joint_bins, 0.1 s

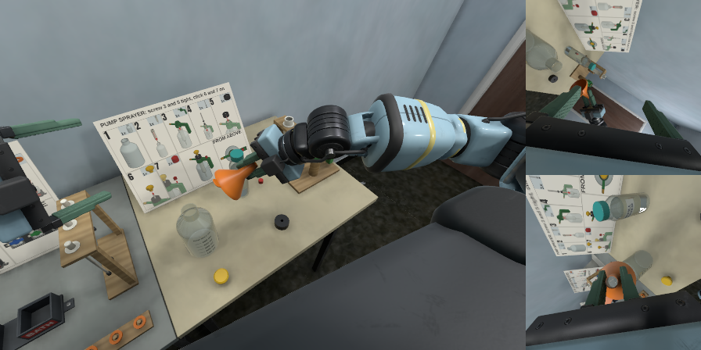R joints 89 60 -79 124 -117 44 116, 493 -148 1007, 50 56 -66, -50 -44 -75, 24. L joints 56 43 -26 129 66 -56 -68, 487 113 1139, 57 -76 -32, 41 -7 91, 110. Torso joints 467. Base. Head -24 47. Camera 146 -33 1385, 62 -28 -74, -41 -91 0

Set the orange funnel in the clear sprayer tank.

125 120 133 126 127 116 136 45 129 127 128 128 128 127 129 255 128 128 128 128 128 128
